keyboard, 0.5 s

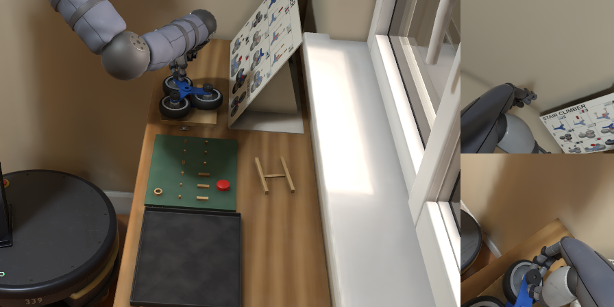R -56 980 1531, 0 100 0, -35 0 94, 16, tips 13 31 124, 23 63 125, 5 62 124, -10 43 56, -22 41 51. L 102 503 1655, 0 100 0, -97 0 -24, 96, tips 15 12 123, 21 -106 124, 4 -106 125, -13 -107 122, -28 -104 102. Camera 1815, 5 63 78, 100 -8 0

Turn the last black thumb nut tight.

R> s1 z5 thumb -17 -33 13 index 3 20 7 middle 0 13 5
